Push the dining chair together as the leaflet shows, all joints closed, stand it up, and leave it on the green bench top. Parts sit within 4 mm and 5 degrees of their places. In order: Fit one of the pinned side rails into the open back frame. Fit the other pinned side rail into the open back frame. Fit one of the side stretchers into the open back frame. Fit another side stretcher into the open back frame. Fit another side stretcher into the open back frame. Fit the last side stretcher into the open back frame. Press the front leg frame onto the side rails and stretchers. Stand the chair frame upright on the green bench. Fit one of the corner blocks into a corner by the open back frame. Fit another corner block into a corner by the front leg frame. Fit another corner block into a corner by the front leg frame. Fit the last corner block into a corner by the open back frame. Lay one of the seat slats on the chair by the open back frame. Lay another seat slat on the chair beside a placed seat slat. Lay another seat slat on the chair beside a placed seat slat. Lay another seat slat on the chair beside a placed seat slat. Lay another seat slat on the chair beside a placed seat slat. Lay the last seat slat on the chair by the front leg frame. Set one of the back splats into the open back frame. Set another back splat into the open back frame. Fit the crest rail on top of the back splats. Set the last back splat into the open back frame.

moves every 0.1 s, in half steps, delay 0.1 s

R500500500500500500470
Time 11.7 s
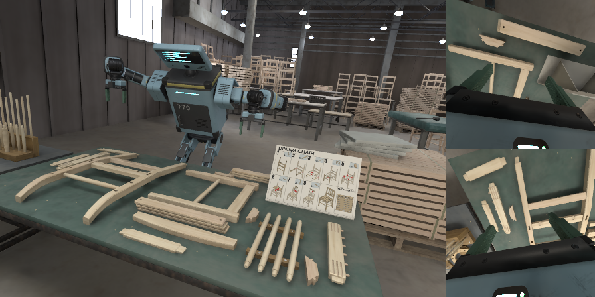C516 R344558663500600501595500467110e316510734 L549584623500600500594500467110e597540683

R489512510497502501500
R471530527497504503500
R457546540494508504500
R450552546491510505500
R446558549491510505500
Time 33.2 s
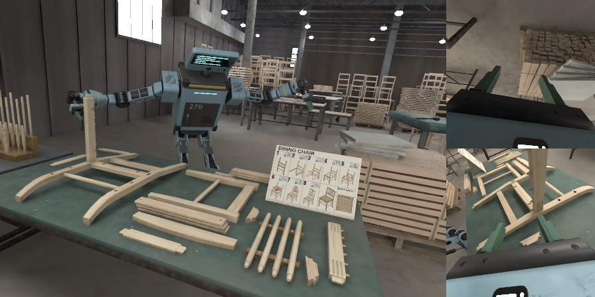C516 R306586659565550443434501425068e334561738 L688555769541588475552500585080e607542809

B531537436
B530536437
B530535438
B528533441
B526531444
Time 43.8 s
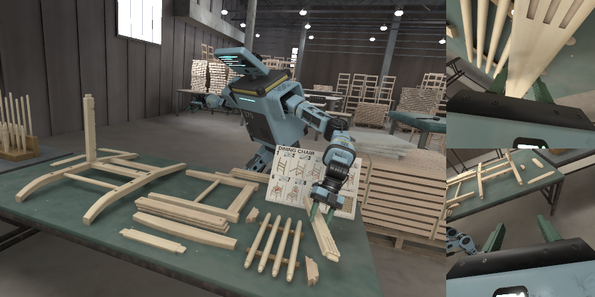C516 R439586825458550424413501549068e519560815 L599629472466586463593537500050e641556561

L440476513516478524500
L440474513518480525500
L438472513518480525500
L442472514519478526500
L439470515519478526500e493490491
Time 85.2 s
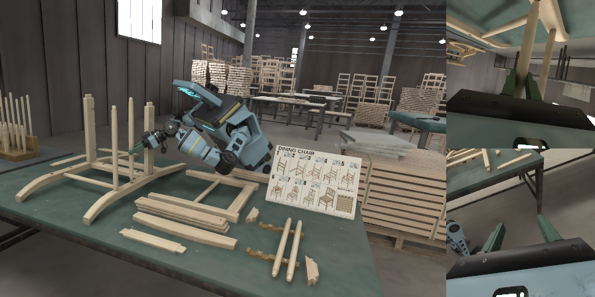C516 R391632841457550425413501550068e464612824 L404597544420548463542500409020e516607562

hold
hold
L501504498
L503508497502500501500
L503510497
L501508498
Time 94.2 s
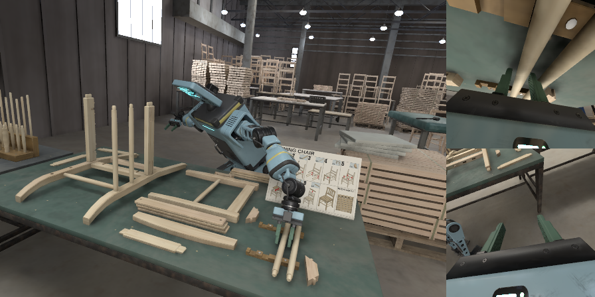C516 R391632841457550425413501550068e464612824 L571653468483588455594501465035e558570557

hold
hold
hold
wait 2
L498478499
L498454499
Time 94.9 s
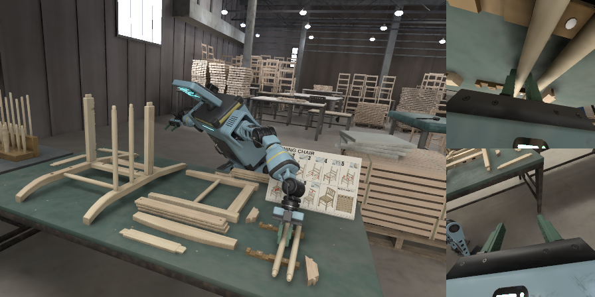C516 R391632841457550425413501550068e464612824 L571652468483588455594501465020e557569558

L498434499
L500426500498500499500
L492424503495508496500
L483428504491516490500
L481446503487522484500
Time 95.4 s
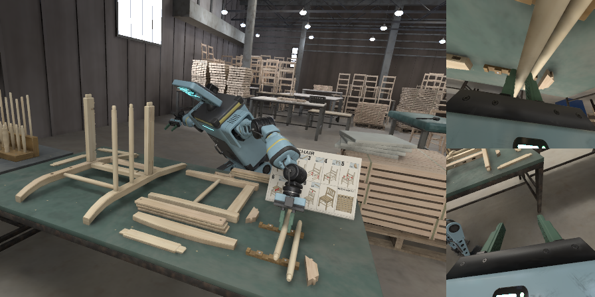C516 R391632841457550425413501550068e464612824 L570634468483587454592498461020e554554560

L483466504485526480500
L481474503485526480500
L478472501485528478500
L476470501483528478500
L473472502483528479500
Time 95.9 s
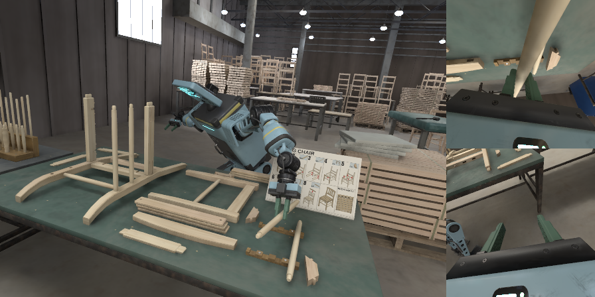C516 R391632841457550425413501550068e464612824 L565625469486583445578475442020e553543565

L471474503483526479500
L469472502483526479500
L467472501483526479500
L467472501483528479500
L464472502483528478500
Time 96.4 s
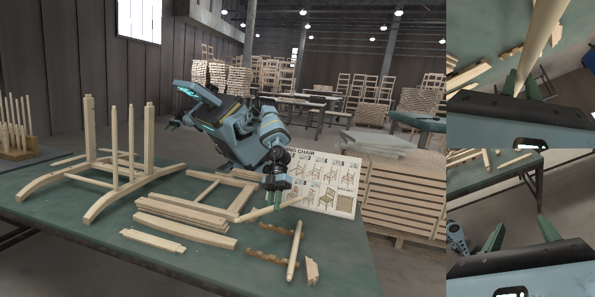C516 R391632841457550425413501550068e464612824 L557617469487575435555451432020e556535570

L462472501483526478500
L460472502483526479500
L460472502483526479500
L460472502481526479500
L456472501481526479500
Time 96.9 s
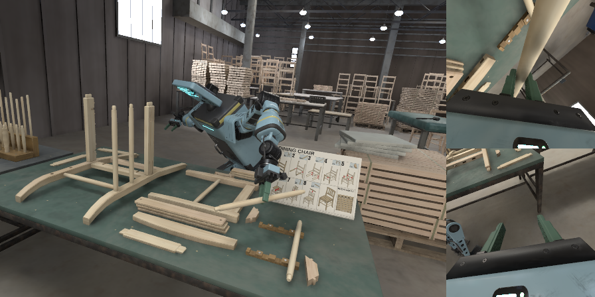C516 R391632841457550425413501550068e464612824 L546610470484567428525432431020e561531575

L454474502483526478500
L454474502483526478500
L451472503481526479500
L451472503481526479500
L449472502482526477500
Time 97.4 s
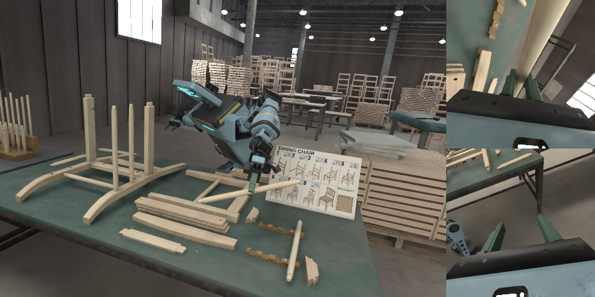C516 R391632841457550425413501550068e464612824 L534603471478558421494419442020e563529577

L449472502483526478500
L449472502483524478500
L448472504482524477500
L446472503482526477500
L446472503483526478500
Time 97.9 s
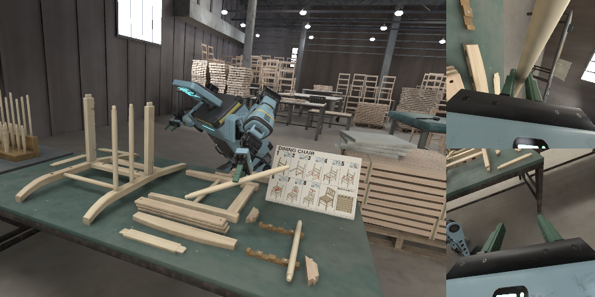C516 R391632841457550425413501550068e464612824 L520595472471550418464415461020e560528577

L445472502483524478500
L443472502482524477500
L443472502482526477500
L445472502483526478500
L444472504483524478500
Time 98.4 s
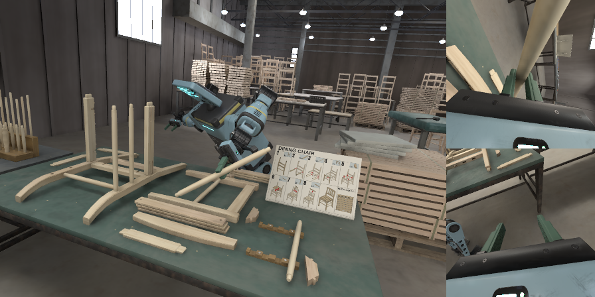C516 R391632841457550425413501550068e464612824 L505588472462544418440422486020e556526577

L442472503482524477500
L442472503482524475500
L443472502484524476500
L442470503484526476500
L442472503484526476500
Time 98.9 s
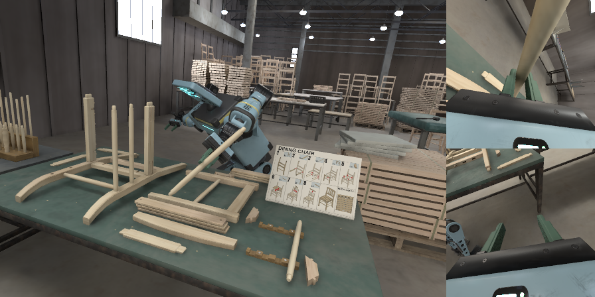C516 R391632841457550425413501550068e464612824 L489580473453541421423437513020e550525576

L443470502484524476500
L443470502484524476500
L442470503482526475500
L445472502484524476500
L445472500486524477500
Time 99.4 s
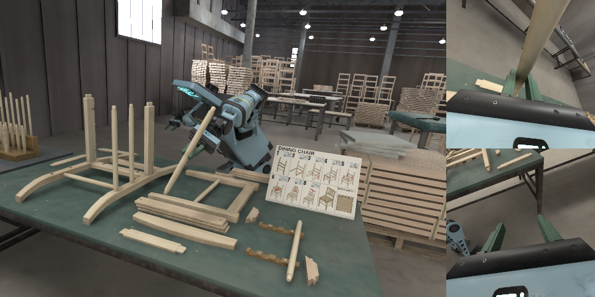C516 R391632841457550425413501550068e464612824 L474573474445541427417460540020e544526575

L445472502484524476500
L447472501484524476500
L449470502486524477500
L452472501488524477500
L452472501487522479500
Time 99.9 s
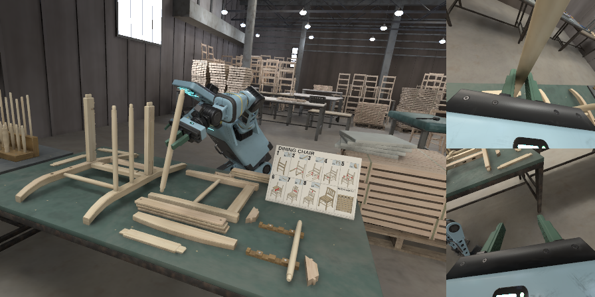C516 R391632841457550425413501550068e464612824 L459565474440545434422486561020e538531571

L448468499490518483500
L446466499493512486500
L463478499495506491500
hold
hold
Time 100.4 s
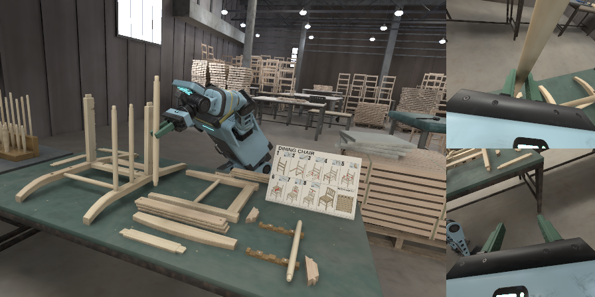C516 R391632841457550425413501550068e464612824 L448559474438549438429500571020e529534569

L502498501
L500498500
R499492502e498494499 L502488501e500492500
R501478503e498484499 L502474501e501480503
R502466501499500502500e500470500 L502458501499500502500e501468503
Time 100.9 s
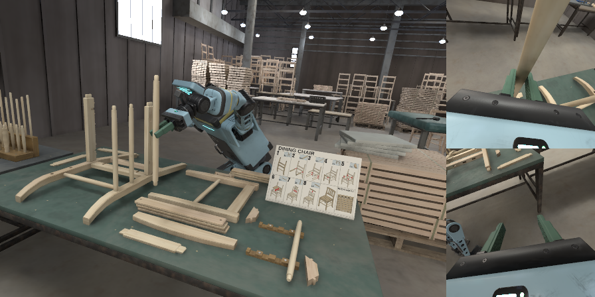C516 R391631841457550425413501550068e464610824 L448557474438548438429500571020e530532569

R500456500e502462501 L502452501e501460503
R500446500e501456503 L502444501e498458504
R500444500e501456503 L501444503e496460505
R500456500e501462503 L500456500e496464505
R500462500e502462501 L500462500e495466502
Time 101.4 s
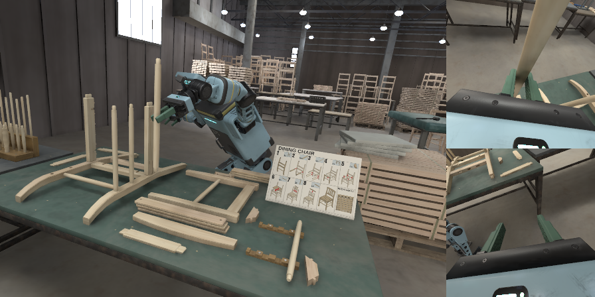C516 R391618842457549424413500550068e464599825 L449543475438548438430500571020e529522570

R500462500e502462501 L500462500e497466501
R500460500e502462501 L500460500e497466501
R500460500e500462500 L501460498e495468502
R500458500e500462500 L498458499e492468503
R498460499e500464500 L498460499e493470501
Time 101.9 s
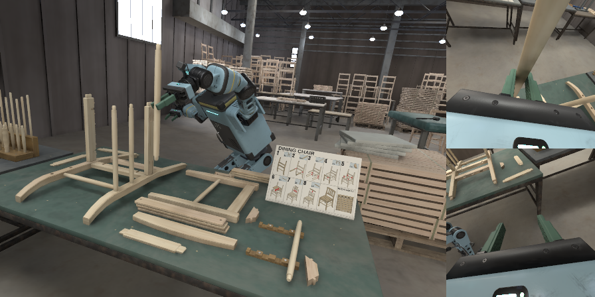C516 R391607842457549424413500550068e464589825 L449532474438548438429500571020e528513571

R498462499e500464500 L498464499e493470501
R500464500e500466500 L498468499e493470501
R500468500e498468499 L498470499e495470502
R500480500e497476497 L498484499e496478500
R502494501501500498500e497492497 L500498500501500498500
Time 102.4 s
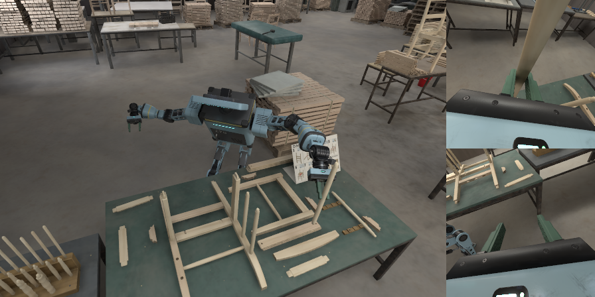C537 R328773669517549415402500480068e394756704 L612699430494548412400500507020e607681554

Re499500498 L500502500
R500500500
hold
hold
B501499499
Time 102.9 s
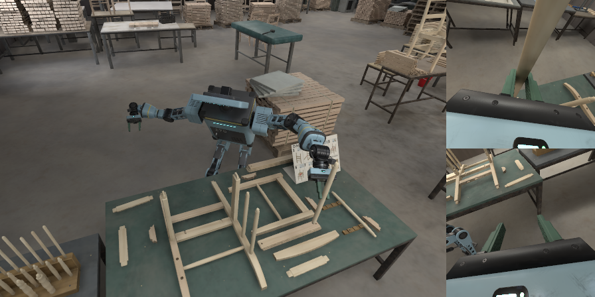C537 R328773669518550415402501480068e394756704 L612699430494549413400500507020e607681554

B503496497
B508492493
B513486489
B517481484
B521476480
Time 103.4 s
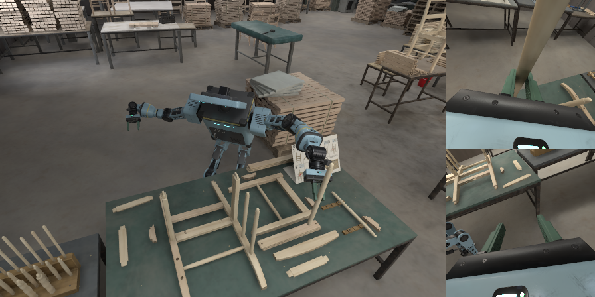C537 R323772671515550415402501483068e388756705 L601699425491549413400500510020e596681548

B524472477
B527469475
B530466472
B532464470
B533462469
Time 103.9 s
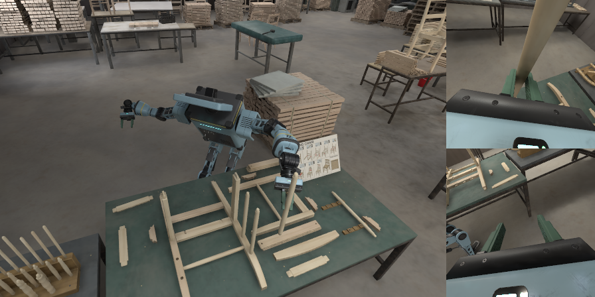C537 R304773682507550414400501492068e372756710 L558699411483549414402500519020e564681534

B533462469
B532462470
B532463470
L503498501 B531465471
B528468473
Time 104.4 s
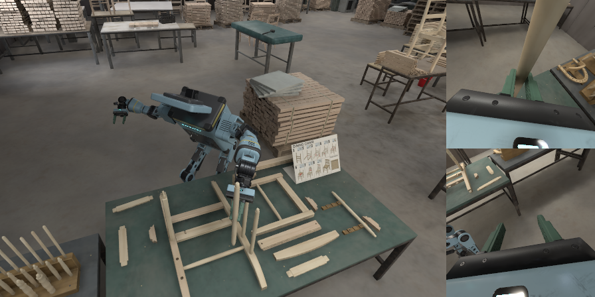C537 R283773698497550413400501504068e353756718 L504699400474549417405500530020e524681521

B526470476
B523473478
B519478482
B515483486
B511488490
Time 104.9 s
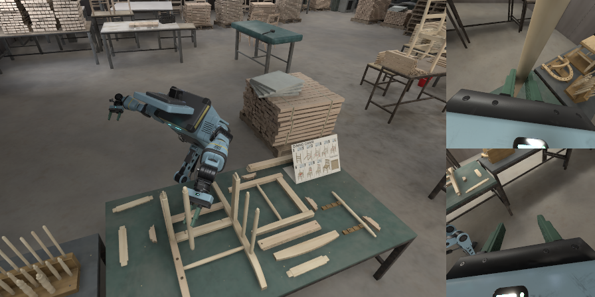C537 R269773711490550414401501512068e342756724 L464699395467549419407500538020e497681515

B506493494
hold
hold
hold
hold
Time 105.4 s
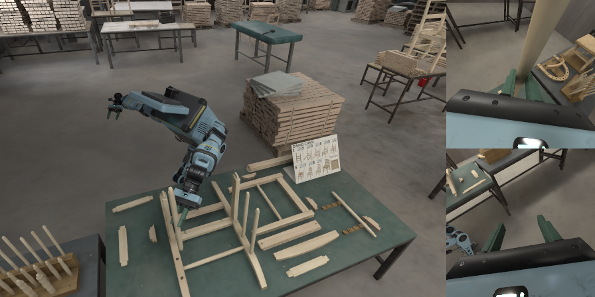C537 R267773713489550414401501513068e340756725 L458699395466549420408500539020e493681514

hold
hold
hold
L498528501
L496558502
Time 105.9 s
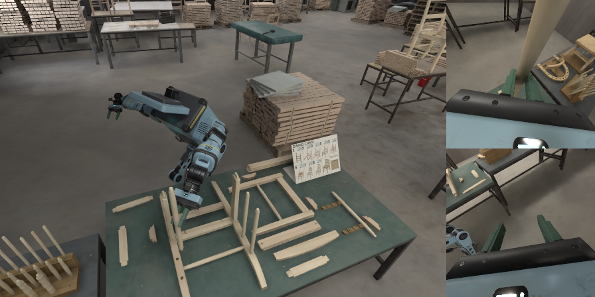C537 R267773713489550414401501513068e340756725 L458699395466549420408500539020e494681514

L494576501499500498500
L490580503497502499500
L488588503
L488592503500502500500
L487594502
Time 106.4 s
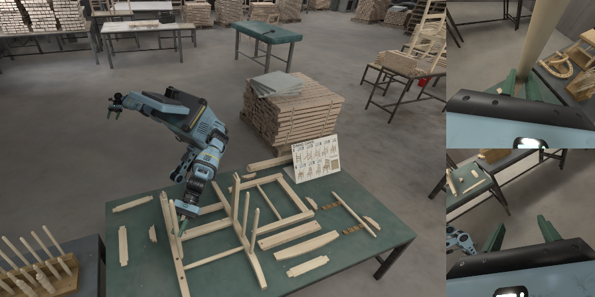C537 R267773713489550414401501513068e340756725 L456721396465548419408501540020e497685513

L491596500
L495596498501502502500
L496596497
L498588496
L499580498
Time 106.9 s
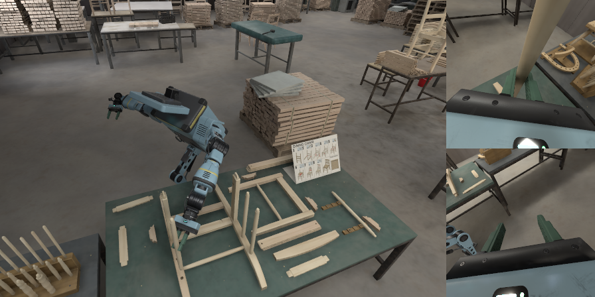C537 R267773713489550414401501513068e340756725 L454747395464548420409500541020e497697508

L500568500
L500552500
L500528500
hold
hold
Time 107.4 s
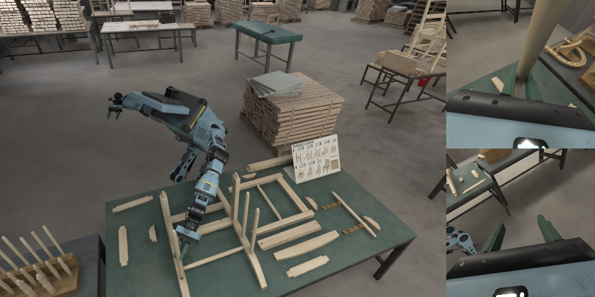C537 R267773713489550414401501513068e340756725 L454760395464548420409500541020e497705506

hold
hold
L496504502
L495506503
L495510503
L498510501
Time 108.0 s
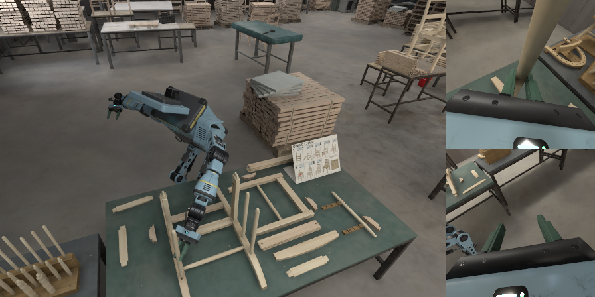C537 R267773713489550414401501513068e340756725 L453761395464548420409500541020e497705506

L498510501
L500508500
L500508500
L502506499
L500506500
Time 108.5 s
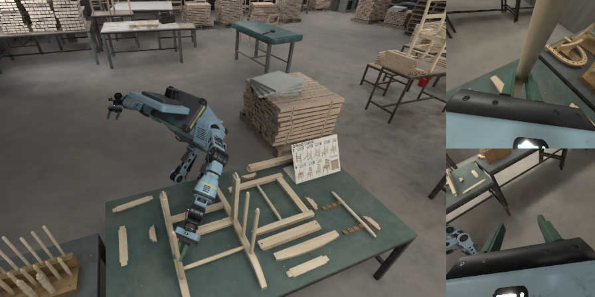C537 R267773713489550414401501513068e340756725 L453764395464548420409500541020e497707506

L500508500
L500510500
L500510500
L500510500
L500512500
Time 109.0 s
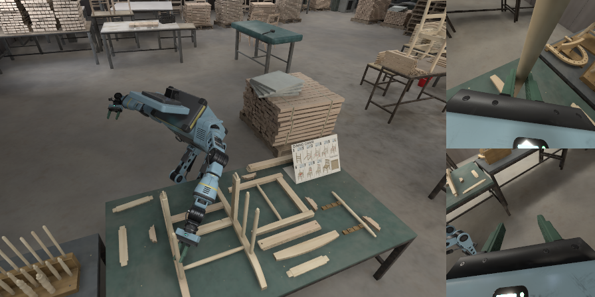C537 R267773713489550414401501513068e340756725 L453766395464548420409500541020e497709506

L500512500
L500510500
hold
hold
hold
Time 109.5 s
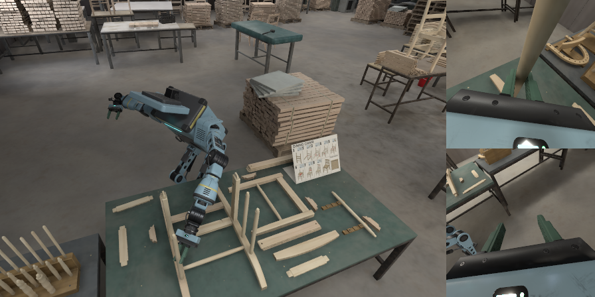C537 R267773713489550414401501513068e340756725 L453768395464548420409500541020e497710505

L500500500
hold
hold
hold
L500502500500500500518
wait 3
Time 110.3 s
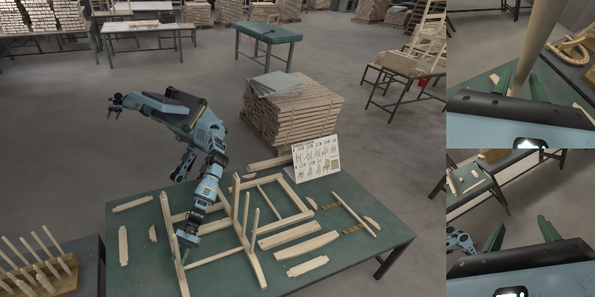C537 R267773713489550414401501513068e340756725 L453768395464548420409500541038e497710505

hold
hold
L502498504
L506494513
L510488526
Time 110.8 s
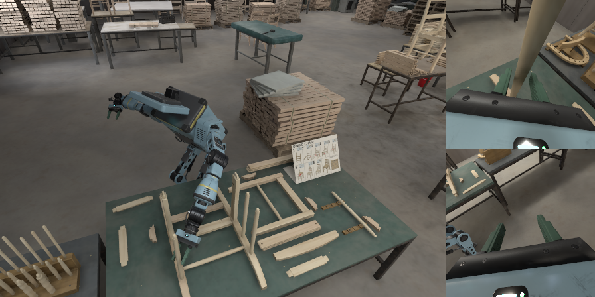C537 R267773713489550414401501513068e340756725 L453768396464548420409500541038e497708506

L518476542
L528464553499502498497
L538452553497506490500
L546444545495512480500
L550436534493516472500
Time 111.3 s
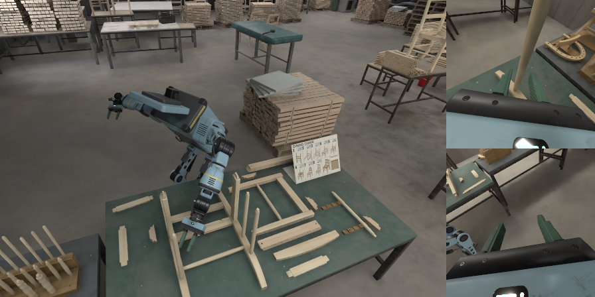C537 R267773713489550414401501513068e340756725 L462757409464548420411507545035e507690513

L555434527492520469500
L557434522491520467500
L558436519491520467500
L556438515493518466500
L558442514493518466500
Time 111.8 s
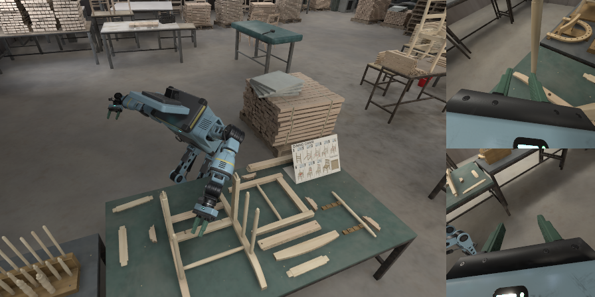C537 R267773713489550414401501513068e340756725 L477740415465552422427536557035e520679523

L560442514493518466500
L562444513494518465500
L562444510494518465500
L564446509494518465500
L564450509497518466500
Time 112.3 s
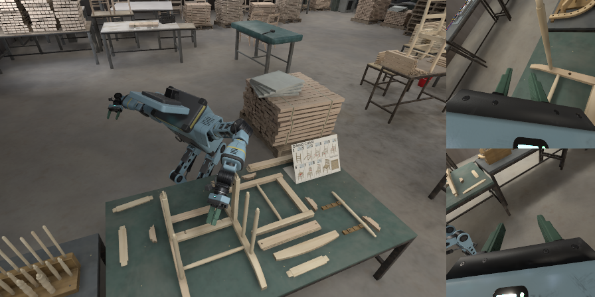C537 R267773713489550414401501513068e340756725 L494725418470558424453560565035e531678532

L563450507497518466500
L563454507497516466500
L563456507496516464500
L565458506498518463500
L564462505501518464500
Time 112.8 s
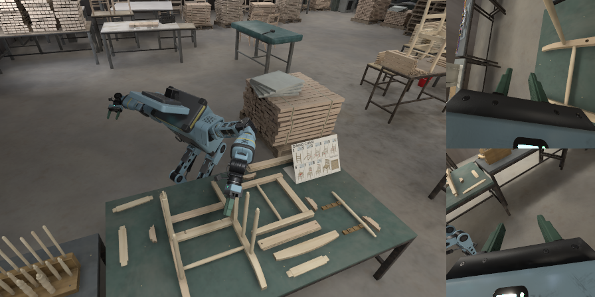C537 R267773713489550414401501513068e340756725 L511712420478564427486572568035e537679536

L565466506501518466500
L562470508503518465500
L562474508503518465500
L560476509503520465500
L561482511506520466500
